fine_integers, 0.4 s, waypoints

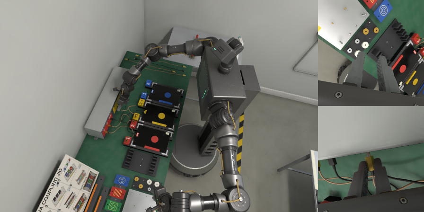R 678 -48 68, 35 33 -88, -23 -88 -42, 12. L 409 587 284, 35 -33 -88, 23 -88 42, 22. Base. Camera 440 757 1475, -4 -51 -86, -100 0 5
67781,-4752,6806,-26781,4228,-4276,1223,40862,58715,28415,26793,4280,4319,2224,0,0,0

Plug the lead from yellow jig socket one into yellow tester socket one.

69118,-5081,6779,-26782,4227,-4280,0,40857,58701,28422,26794,4280,4320,2224,1,0,1
